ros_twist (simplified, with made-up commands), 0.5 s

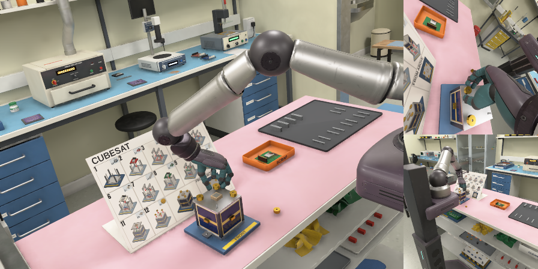R 534 243 988, 0 0 -100, -46 -89 0, 23, tips 16 27 124, 26 66 126, 5 66 125, -10 42 57, -22 41 51. Base. Camera -223 833 1585, 73 -55 -41, -64 -75 -14

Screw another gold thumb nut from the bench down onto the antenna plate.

twist: {linear: {x: -0.001, y: -0.002, z: 0.001}, angular: {x: -0.01, y: 0.00, z: 1.87}}
gripper: {position: 0.027}
thumb: {thumb_x: 0.000, thumb_y: 0.003, thumb_z: 0.000}
index: {index_x: -0.003, index_y: -0.004, index_z: 0.000}
middle: {middle_x: 0.002, middle_y: 0.000, middle_z: 0.000}
ring: {ring_x: 0.000, ring_y: -0.003, ring_z: 0.011}
little: {little_x: 0.001, little_y: -0.001, little_z: 0.011}
cmd_vel: {linear: {x: 0.000, y: 0.000}, angular: {z: 0.000}}
